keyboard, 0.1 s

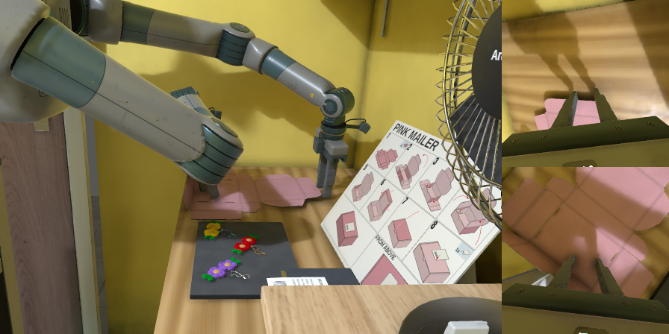R -98 400 1053, 24 96 16, 56 0 -83, 50. L 229 391 1086, 0 98 20, 19 20 -96, 40. Base. Camera 416, 1 30 96, 100 -5 0

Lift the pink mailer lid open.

L> d1 r1 e3 j1
